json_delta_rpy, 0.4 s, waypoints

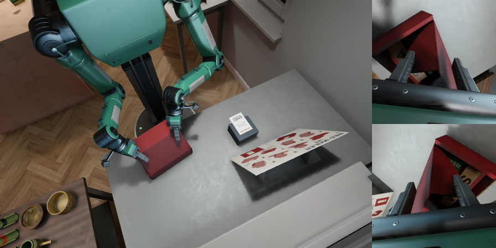R 460 -201 191, 32 27 -91, -69 -59 -42, 64. L 440 8 191, 37 -21 -90, 79 -45 43, 64. Base. Camera 829 -61 1049, -43 13 -89, 47 88 -10

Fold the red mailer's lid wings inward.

{"right": {"position": {"x": -26.3, "y": -6.6, "z": -40.5}, "rotation": {"roll": 0.2, "pitch": 0.1, "yaw": -0.1}}, "left": {"position": {"x": -27.1, "y": 2.2, "z": -40.0}, "rotation": {"roll": -0.2, "pitch": 0.0, "yaw": 0.0}}, "base": {"forward": -0.1, "left": -0.1, "turn_left": 0.0}}
